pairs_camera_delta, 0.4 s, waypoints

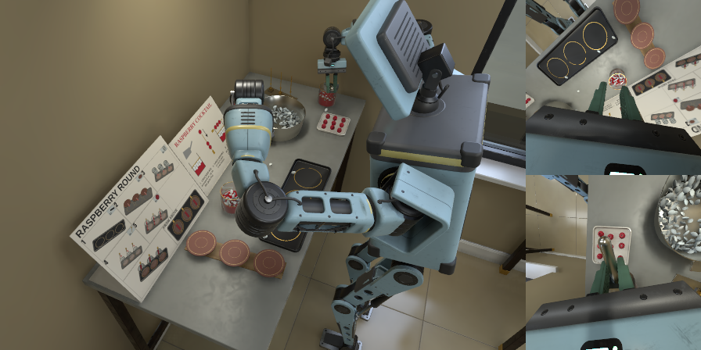R 282 -353 1619, 7 87 49, -99 2 12, 15. L -35 -60 1118, -1 67 74, -94 25 -24, 25. Base. Camera 1970, 1 -68 -74

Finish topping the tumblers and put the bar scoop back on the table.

R: position x=+1 y=-10 z=-1 rotation rx=-5.2 ry=-0.4 rz=+0.3 grip=-15 | L: position x=+0 y=+0 z=+0 | base forward=+0 left=+0 turn_left=+0.0
